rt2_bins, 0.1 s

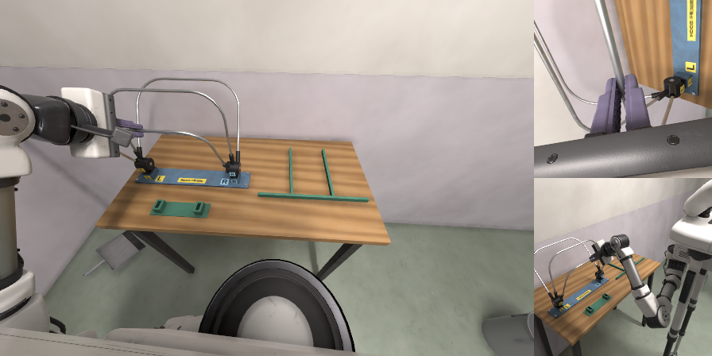R 565 338 311, 77 3 -64, -64 -2 -77, 7. Base. Camera 247 7 550, 65 6 -76, 9 -100 0

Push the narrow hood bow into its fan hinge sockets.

0 129 128 127 128 128 128 255 128 128 128
